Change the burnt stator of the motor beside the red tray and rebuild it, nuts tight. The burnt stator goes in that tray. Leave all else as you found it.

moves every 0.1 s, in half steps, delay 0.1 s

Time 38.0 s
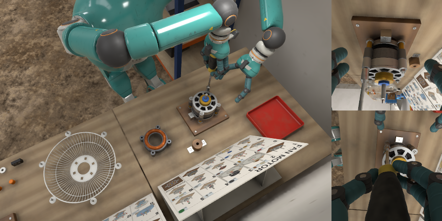C562 R536670381500600500569500428015t500483645i512515646m488516646e466615356 L557697381450582473548500412105t500561646i512440647m488439647e582637470

R502500498498382500500e506522491
R502500498500382500500
R502498498500380500500e507520493
R502500498498382500500
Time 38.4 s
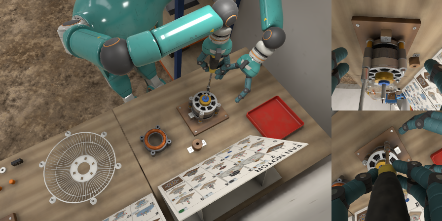C562 R537670380500600500598500519015t500483645i512515646m488516646e467621353 L557697381450582473548500412105t500561646i512440647m488439647e582637470

R502500500498382500500e510516498
R502500500498382500500t500522490i500479490
R502500500500382500500e510516498
R502500502500382500500
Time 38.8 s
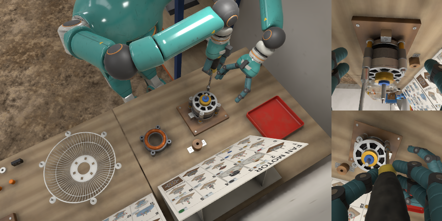C562 R537670380500600500557500582015t500483645i512515646m488516646e469624352 L557697381450582473548500412105t500561646i512440647m488439647e582637470

R502500502498380500500
R500500502498382500500e506514499
R502500502498382500500
R500500502498382500500e504512499
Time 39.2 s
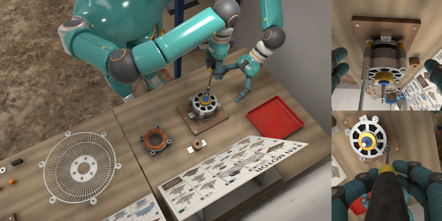C562 R537669381500600500473500596015t500483645i512515645m488516646e470628352 L557697381450582473548500412105t500561646i512440647m488439647e582637470

R500500502500382500500e502506500
R500498502500380500500e496494501
R500498502498380500500
R500498502498390500500e502504502
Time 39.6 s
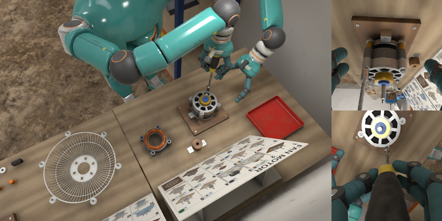C562 R537669381500600500408500540015t500483645i512515645m488516646e471629352 L557697381450582473548500412105t500561646i512440647m488439647e582637470

R500492502500430500500
R500484500500482500500
R500486500500546498500
R500494498500596498500e492486499
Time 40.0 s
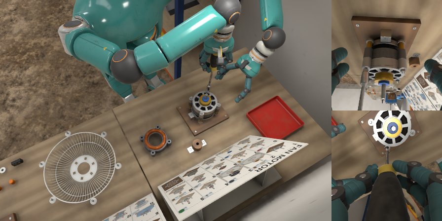C562 R538667381500600500400500505015t500483645i512515645m488516646e472629353 L557697381450582473548500412105t500561646i512440647m488439647e582637470

R500500498500616500500
R500500498502620500500e492478503
R500500498502620500500
R500498498500620500500
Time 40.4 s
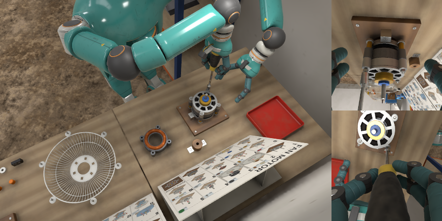C562 R537667381500600500439500579015t500483645i512515645m488516646e470626353 L557697381450582473548500412105t500561646i512440647m488439647e582637470

R500500498500620500500e492484503
R498500498502620500500
R498498498502622500500e491480504
R498498498502620502500
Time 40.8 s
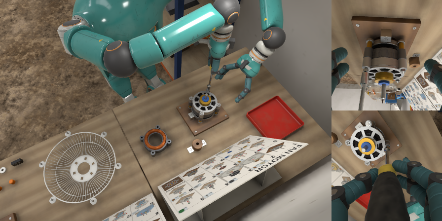C562 R537667380500600500534500594015t500483645i512515645m488516646e468621354 L557697381450582473548500412105t500561646i512440647m488439647e582637470

R498498500502620500500e491476508
R498500500500620500500
R498498500500618500500
R496498501502616500500
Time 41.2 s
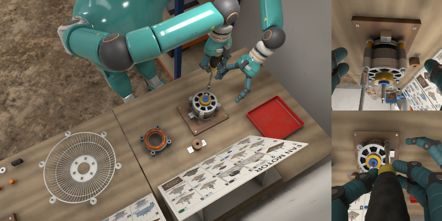C562 R537667380500600500590500543015t500483645i512515645m488516646e467618355 L557697381450582473548500412105t500561646i512440647m488439647e582637470

R498500502502616500500
R498500502500620500500e494478511
R498500502500620500500
R498498502502618500500e493472516
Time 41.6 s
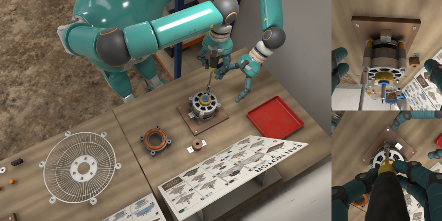C562 R536667381500600499585499448015t500483645i512515645m488516646e465613357 L557697381450582473548500412105t500561646i512440647m488439647e582637470

R500500502502620500500
R502498502500622500500
R501500504500620500500e498476521
R500498502502618500500
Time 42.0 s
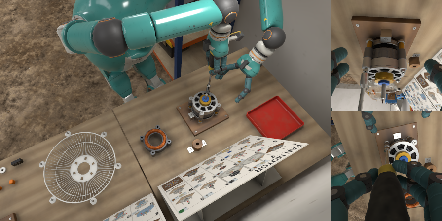C562 R536667381500600500523500403015t500483645i512515645m488516646e465609360 L557697381450582473548500412105t500561646i512440647m488439647e582637470

R500498502502602500500e501492508
R502500500500580500500e504504499
R502500500500556500500
R502498500500536500500
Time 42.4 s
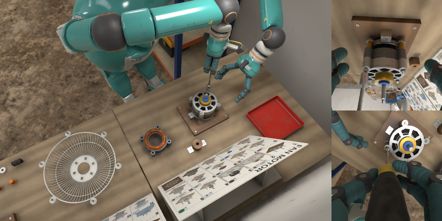C562 R537667381500600500456500410015t500483645i512515645m488516646e464607362 L557697381450582473548500412105t500561646i512440647m488439647e582637470

R500498500500518500500
R500500500500506500500
hold
R500500500
